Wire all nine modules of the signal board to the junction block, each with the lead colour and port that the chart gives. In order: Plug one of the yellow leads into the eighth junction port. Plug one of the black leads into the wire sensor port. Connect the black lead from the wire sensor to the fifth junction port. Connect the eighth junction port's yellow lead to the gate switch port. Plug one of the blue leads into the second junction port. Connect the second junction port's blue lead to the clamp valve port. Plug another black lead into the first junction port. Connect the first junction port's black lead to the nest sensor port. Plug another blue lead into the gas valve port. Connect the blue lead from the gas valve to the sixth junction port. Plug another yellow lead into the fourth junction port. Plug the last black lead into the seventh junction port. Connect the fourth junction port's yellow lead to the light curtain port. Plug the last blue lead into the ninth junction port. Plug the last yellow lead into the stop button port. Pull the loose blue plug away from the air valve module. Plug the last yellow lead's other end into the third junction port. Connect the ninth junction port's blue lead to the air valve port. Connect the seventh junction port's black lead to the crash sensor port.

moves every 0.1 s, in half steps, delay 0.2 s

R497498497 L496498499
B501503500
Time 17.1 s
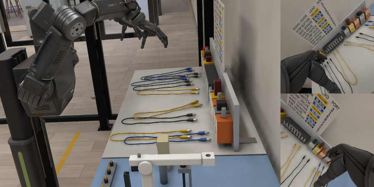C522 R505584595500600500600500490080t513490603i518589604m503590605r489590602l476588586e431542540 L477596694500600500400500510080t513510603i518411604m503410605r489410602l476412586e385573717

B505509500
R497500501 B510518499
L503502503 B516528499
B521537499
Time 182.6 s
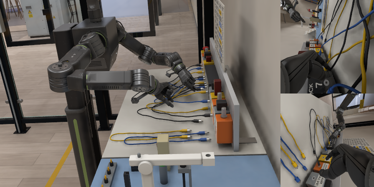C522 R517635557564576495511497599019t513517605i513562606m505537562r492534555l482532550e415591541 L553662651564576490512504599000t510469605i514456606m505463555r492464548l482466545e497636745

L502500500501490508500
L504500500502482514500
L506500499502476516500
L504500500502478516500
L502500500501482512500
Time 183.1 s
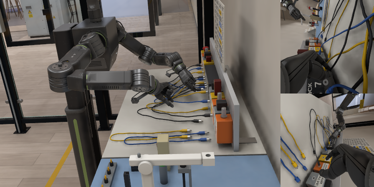C522 R517635557564576495511497599019t513517605i513562606m505537562r492534555l482532550e415591541 L554662651561579493507503600000t510469605i514456606m505463555r492464548l482466545e498637743

L500498500501488508500
L500498502500492504500
hold
hold
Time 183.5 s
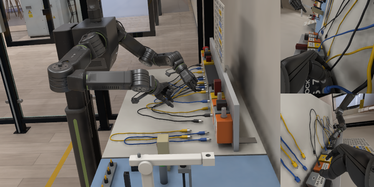C522 R517635557564576495511497599019t513517605i513562606m505537562r492534555l482532550e415591541 L555662651555583500496503600000t510469605i514456606m505463555r492464548l482466545e498638739

hold
L502500502
L508500503
L514500502
L518500500
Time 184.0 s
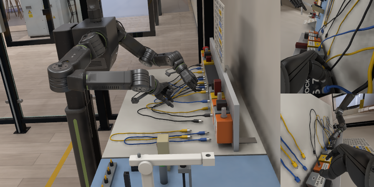C522 R517635557564576495511497599019t513517605i513562606m505537562r492534555l482532550e415591541 L555662651554584501494502600000t510469605i514456606m505463555r492464548l482466545e498638739

hold
L506498501500500500500
Lt503490498i501509497r500501501
Lt503489497i501510496
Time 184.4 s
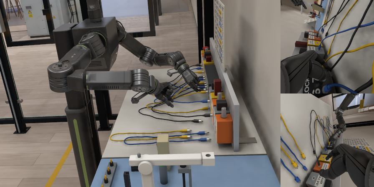C522 R517635557564576495511497599019t513517605i513562606m505537562r492534555l482532550e415591541 L557663651554584501494502600000t510469605i514456606m505463555r492464548l482466545e499637738

Lt504487496i502512496m500499499r500500499l501499499
Lt504485495i502513495
Lt504484495i502515494m500499498
L500498502t503483494i501516493r499499499l500500499
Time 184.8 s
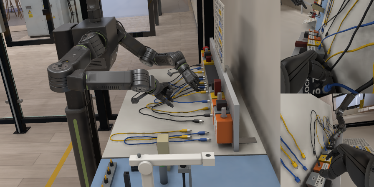C522 R517635557564576495511497599019t513517605i513562606m505537562r492534555l482532550e415591541 L557663651554584501494502600000t510469605i514456606m505463555r492465549l482466545e499637738

hold
Lt503487496i500511496
Lt502489496i499510496
Lt502490497i499508497
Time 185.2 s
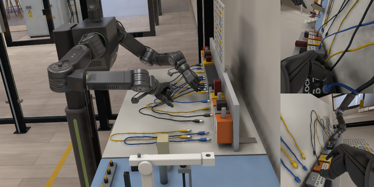C522 R517635557564576495511497599019t513517605i513562606m505537562r492534555l482532550e415591541 L558663651554584501494502600000t511469605i517457606m505462553r491464548l482465543e499637738

Lm500501501r500501500
L502498500500496500500t503487496i501511496
L504496498500482500500t503486495i501512495
L507492493500470500500t503484495i501513495r500499500
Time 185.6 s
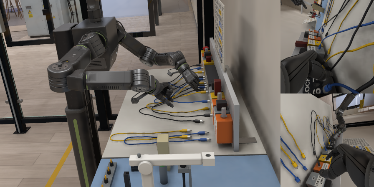C522 R517635557564576495511497599019t513517605i513562606m505537562r492534555l482532550e415591541 L557663651554584501494502600000t510470605i515457606m505462553r491464547l482465543e499637738

L509492493500460500500t503483494i502514494m500499499
L515494492500462500500t504482494i503515494
L524496495r500500499
L528498499500486498500
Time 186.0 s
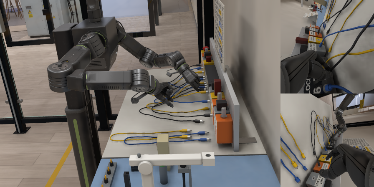C522 R517635557564576495511497599019t513517605i513562606m505537562r492534555l482532550e415591541 L558662650553584508481502598000t510470605i514458605m505463553r491464547l482465543e499639734

L526500501t504479494i503514494
L523502503500504498500
L517502506500518498500
L509502511500534498500
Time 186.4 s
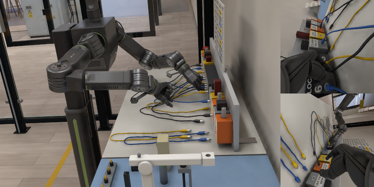C522 R516635557565576495511497599019t513517605i513562606m505537562r492534555l482532550e415591541 L560661649552584514471502596000t511474606i515463604m505462553r491464547l482465543e499640730

L504502514500544500500t503474492
L500502514500550500500
L497502512500550500500
L497500510500544500500
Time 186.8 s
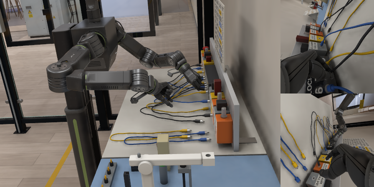C522 R516635557564576495511497599019t513517605i513562606m505537562r492534555l482532550e416591541 L560661649554584507485502599000t511475607i515464603m505462553r491464547l482465543e500638734

L499498508498530500500
hold
L500498504
hold
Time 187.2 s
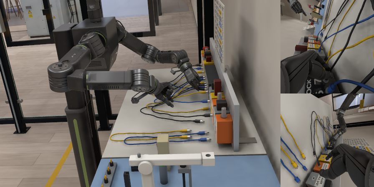C522 R517635557564576495511497599019t513517605i513562606m505537562r492534555l482532550e416591541 L559662650554584494509502600000t510473606i515462604m505462553r491464547l482465543e502633739

hold
hold
Lt503484495i501504498m500501502r500500501l500500501
Lt503496497i499491501m500500505r500501503l501501505
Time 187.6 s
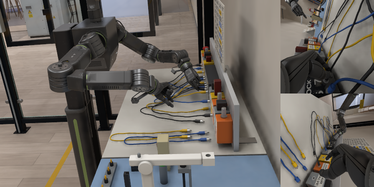C522 R517635557564576495511497599019t513517605i513562606m505537562r492534555l482532550e415591541 L559662651553584492511502599000t510473606i515462604m505462553r491464547l482465543e503633740

Lt502504498i498483501m500502507r500502507l500501504
Lt501507499i497483501m500500506r500501504
Lt500509499i498486500l500500501
Lt500504500i499495500m500500502r500500502l500500501
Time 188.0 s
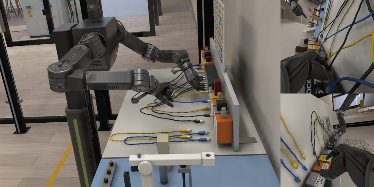C522 R517635557564576495511497599019t513517605i513562606m505537562r492534555l482532550e415591541 L559662651553584492511503599000t513471604i514455605m505463557r491465550l482466546e503633740

Lt500501500i501500500
Li500502500m500500501l500500501
Lm500500501r500500502l500500501
L498496502
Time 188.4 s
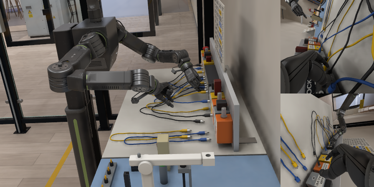C522 R517635557564576495511497599019t513517605i513562606m505537562r492534555l482532550e415591541 L559662651553584492512503599013t513478604i512443605m505463561r492466554l481466548e503633740

L494480503l501500501
L491464505500502498500
L489458509499512494500
L490460515497524490500
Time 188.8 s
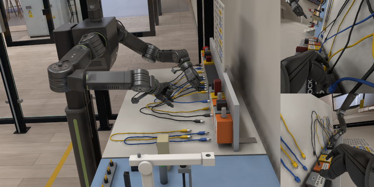C522 R517635557564576495511497599019t513517605i513562606m505537562r492534555l482532550e415591541 L559660651553584492512503599011t513478604i512444605m505463562r492466555l482466549e503633740

L490464519494534487500l500501501
L490466521494538485500
L490472521494536487500
L494476517497528488500
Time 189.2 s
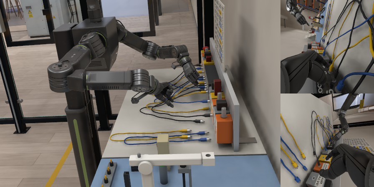C522 R517635557564576495511497599019t513517605i513562606m505537562r492534555l482532550e415591541 L557654652556581483525503597011t513478604i512444605m505463562r492466556l482467550e504630744

L495484511497518492500
L497492506498510496500
hold
hold
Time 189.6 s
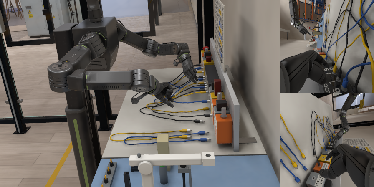C522 R517635557564576495511497599019t513517605i513562606m505537562r492534555l482532550e415591541 L557650654558577473539503592011t513478604i512444605m505463562r492466556l482467550e504627749

hold
hold
L498506498500492500500
L499514494500482500500
L500524486500468500500
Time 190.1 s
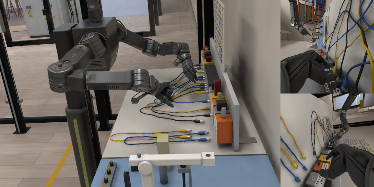C522 R517635557564576495511497599019t513517605i513562606m505537562r492534555l482532550e415591541 L556650654558577472540503591011t513478604i512444605m505463562r492466556l482467550e504627749

L502532482500460500500
L502536482500460498500
L500536484500466498500
L499524490500478498500
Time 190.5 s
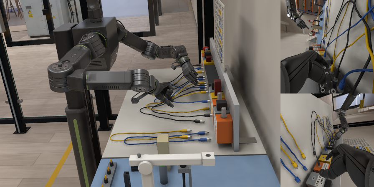C522 R517635557564576495511497599019t513517605i513562606m505537562r492534555l482532550e415591541 L557654652561577482524503597011t513478604i512444605m505463562r492466556l482467550e502630747

hold
hold
L498500502500498500500
hold
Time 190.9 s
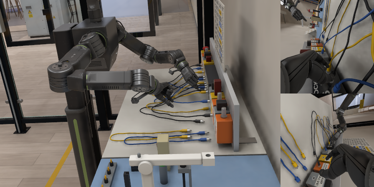C522 R517635557564576495511497599019t513517605i513562606m505537562r492534555l482532550e415591541 L557658651564577490512503599011t513478604i512444605m505463562r492466556l482467550e500635743

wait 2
L500516502t500496500i500504500
L502530502
L500530502t500496500i500504500
Lt500496500i501505500
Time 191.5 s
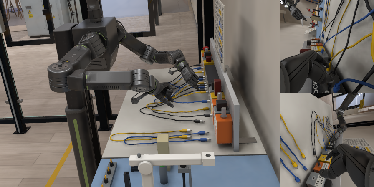C522 R517635557564576495511497599019t513517605i513562606m505537562r492534555l482532550e415591541 L557659651563577490512503599011t513477604i512444605m505463562r492466556l482467550e499635742

L498506502t500496500
Lt500496500i501505500
Lt500496500i500505500
Lt500496500
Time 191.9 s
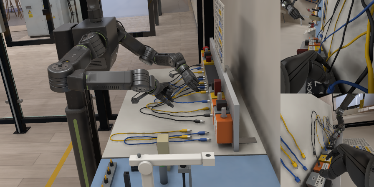C522 R517635557564576495511497599019t513517605i513562606m505537562r492534555l482532550e415591541 L558663651563577490512503599003t513472604i513450605m505463562r492466556l482467550e498636742

Lt500496500i501505500
Lt500497499i501504499
Lt501491497i502510497m500500498r500500498l500499498
Lt501487496i502514495m500500497l501500498
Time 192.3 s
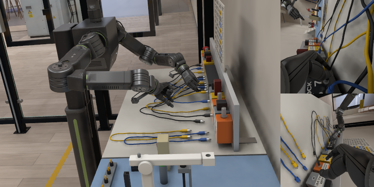C522 R517635557564576495511497599019t513517605i513562606m505537562r492534555l482532550e415591541 L558663650563577490512503599000t513469605i513453606m505463562r492466556l482467550e498636742

L500498502500494500500r500500497
L500496500500478500500t500485496m500500497l501500498
L502494496500464500500i502511496m500500497r500500498
L503492494500454500500t501484495i502512495r500500498l500500498
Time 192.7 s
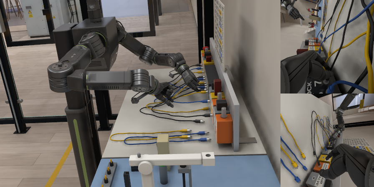C522 R517635557564576495511497599019t513517605i513562606m505537562r492534555l482532550e415591541 L558663650563577491511503599000t513470605i514457605m505463559r492466554l482467548e498636742

L506492495500452498500t501482494i502514494m500500497r500500498l500500498
L508494495500450498500t500481493i501515493r500500498
L514494496500456498500m500500498r500500498l500499498
L526496499m500500498r500500498
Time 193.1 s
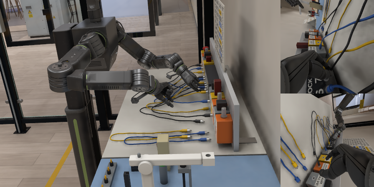C522 R517635557564576495511497599019t513517605i513562606m505537562r492534555l482532550e415591541 L558662650564577505490503599000t514470606i515457605m505463556r492466551l482467546e495641736

L532498500
L532500502
L527502505500504498500m500499499r500499498l500499499
L519500508500520498500
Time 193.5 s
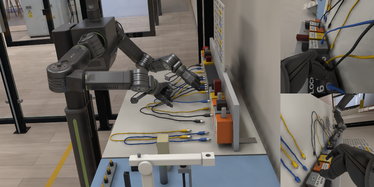C522 R516635557564576495512497599019t513517605i513562606m505537562r492534555l482532550e415591541 L559661649562577516471503596000t512471606i514459605m506463554r492466549l482466544e494644729

L511500511500534498500
L504500514500546498500
L498502514500550498500
L496500515500552500500r500499499
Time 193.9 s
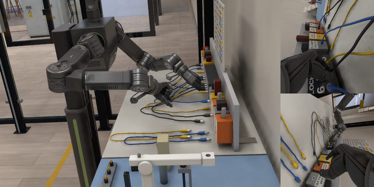C522 R516635557565576495511497599019t513517605i513562606m505537562r492534555l482532550e415591541 L560661649563577511479503598000t513473606i515461604m506462553r492465547l482465543e495643731

L495500513500544500500
hold
hold
hold
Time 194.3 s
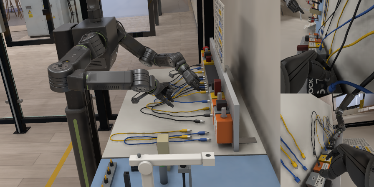C522 R517635557564576495511497599019t513517605i513562606m505537562r492534555l482532550e416591541 L560662650564577494506503600000t512471606i514459604m506462553r492464547l482465543e499637740

hold
L498496502500502500500
hold
hold
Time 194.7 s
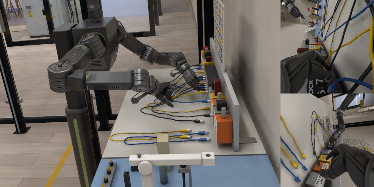C522 R517635557564576495511497599019t513517605i513562606m505537562r492534555l482532550e415591541 L559662651563577491511503599000t513470605i514458605m506462553r492464547l482465543e499636742

R504508532t500503500i500497500 L494498505
R509516563498498500500t500505500i500494500 L491498505t501487495i501507497m500501502r500500501l500500501
R517528601498496500500t500503500i500497500 L486494504t500501498i499493500m500501506r500501505l500500503
R522532622t500505499i500495499l501500499 L481486506t501512499i499483500l500501504
R523536634500496500500t500502500i500498500l501500500 L470466517t501515500i499482500m500500505r500502507
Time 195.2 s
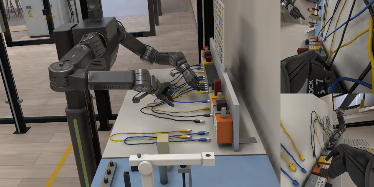C522 R518637562564577495511497599015t513520605i513558606m505537562r492534555l482532550e416591541 L559662651564577491512503599000t512469605i514457605m506463554r492464547l482465543e499635742

R524538638t500503499i500496499 L464450536i499484500m500500502l500501502
R526540640502494500500t501507498i501492498m500500498r500500498l500501499 L464448571t500506500i500493500m500500502
R526540642t499500500i500501500m499500500r499500500l500501500 L469456602t500501500i500499500m500500503l501501503
R526540644500494498500t499498501 L472464626
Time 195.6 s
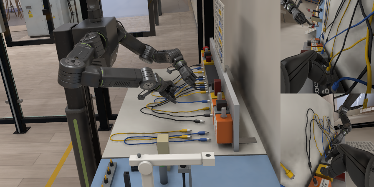C522 R522643583564577495510498600009t513523604i513554605m506537562r492534555l482532550e426587538 L554656654564577490512503599019t513482605i513438605m506463559r492467554l482466547e498635745

R524540644500494498500m500500501r500500501l500500501 L475466636
R522544638502494498500 L473468638
R520552625504494498500 L475468638
R516568591e576580530 L473468636
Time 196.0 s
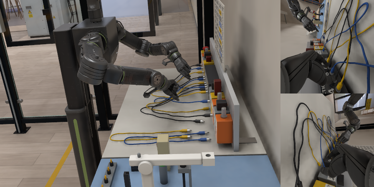C522 R527651605564577497507499600011t512523604i513556605m505537562r491534555l482533550e445586538 L550650673564576490512503599019t513482605i513439605m506463562r492467555l482467550e493629762

R512580555e543588527 L473466636
R509588525e517586522 L473466636
R505586508e502576520 L475466636
R502578500e496566519 L475468638
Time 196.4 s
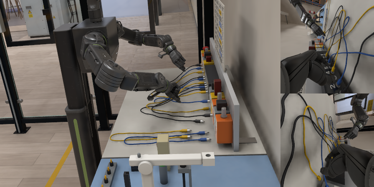C522 R530662620564577499504497600011t512522605i513556605m505537562r492534555l482533550e460596543 L546645695564576490512503599019t513482605i513439605m506463562r492467555l482467550e481615781

R500564498e494552515 L475468638500500500500
R500540498e495536511 L475468638
R498520498 L477466635
L482468625
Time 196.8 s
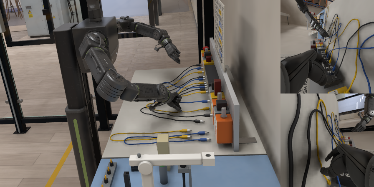C522 R531674620564577499504497600011t512522605i513556605m505537562r492534555l482533550e460607546 L542640717563577490513503599019t513482605i513439605m506463562r492467555l482467550e467594793

Rt501500500 L486470608
Rt502500500 L490480574
L495488541
Rt503500500
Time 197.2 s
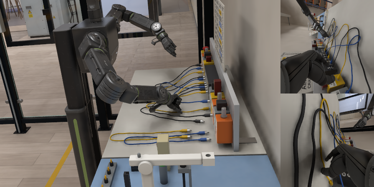C522 R531675620565576499505497600011t511523604i513556605m505537562r492534555l482533550e459610546 L539636736563577490512503599019t513482605i513439605m506463562r492467555l482467550e456574795

Ri499500500 L498498504
hold
Rt504500500
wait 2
Rt505501500 L498500496
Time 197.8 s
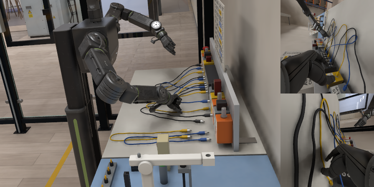C522 R531675620565576499505497600011t511522604i512556605m505537562r492534555l482533550e459610546 L538635740563577490512503599019t513482605i513439605m506463562r492467555l482467550e453572795

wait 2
Rt505501500
Rt506501500
Rt506501501
hold
Rt503505500i501495500
Rt501506500
Rt501507500
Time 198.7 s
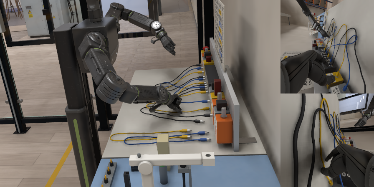C522 R531675620565576499505497600011t512523605i512556605m505537562r492534555l482533550e459610546 L538635739563577490512503599019t513482605i513439605m506463562r492467555l482467550e454572795

Rt501506500i500495500
Rt501506500
Rt502507500i501494500
Rt501506500i501493500
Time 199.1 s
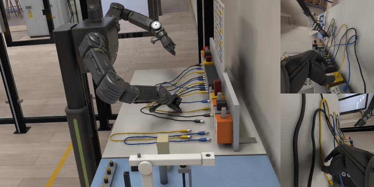C522 R531675620565576499505497600004t511528605i513552606m505537562r492534555l482533550e459610546 L538635739563577490512503599019t513482605i513439605m506463562r492467555l482467550e454572795

Rt501506499i501493499
Rt501507499i502491498
Rt501506499i502490497
Ri501491498
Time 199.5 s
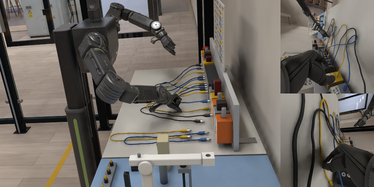C522 R531675620565576499504497600000t512535605i513549607m505537562r492534555l482533550e459610546 L538635739563577490512503599019t513482605i513439605m506463562r492467555l482467550e454572795

hold
Rt500505498
Rt501511496i502486495m500500498r500500498l500500498
Rt502516494i503481493m500500497
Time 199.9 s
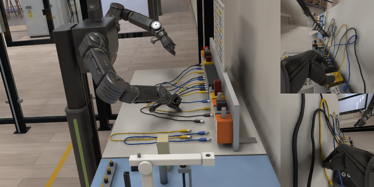C522 R531675620565576499505497600000t512536605i513548607m505537562r492534555l482533550e459610546 L538635739563577490512503599019t513482605i513439605m506463562r492467555l482467550e454572795

Rr500500497l501500498
Rt502516494i503482493m500500497l501500498
Rm500500497r500500498
Rr500500498l500500498
